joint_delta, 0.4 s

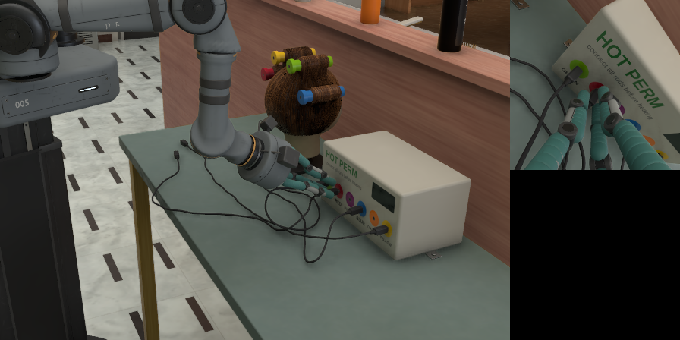R joints 10 -65 76 108 1 -73 108, 454 460 69, 22 81 -54, 14 52 84, 16. Torso joints 811. Base. Camera 1252 -440 659, -68 60 -42, 66 75 0

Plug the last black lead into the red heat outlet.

R489505509473499499502484 B500500500
